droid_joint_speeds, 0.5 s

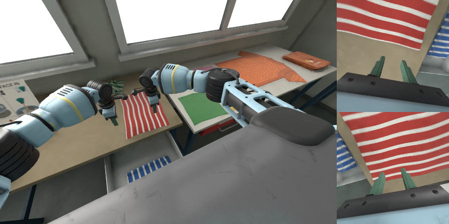R joints 97 20 -92 64 82 -80 -40, 590 -143 879, 1 -1 -100, 100 -8 1, 44. L joints 96 8 -91 53 80 -83 -48, 595 79 880, 0 5 -100, -100 8 1, 44. Torso joints 471. Base. Head -25 50. Camera 139 -33 1386, 58 -27 -77, -42 -91 0

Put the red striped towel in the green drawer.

[0.00, 0.00, 0.00, 0.01, 0.00, 0.00, 0.01, 0.60, 0.00, 0.01, 0.00, 0.02, 0.00, 0.00, 0.01, 0.60, 0.000, 0.029, -0.097, 0.000, 0.00, 0.00]
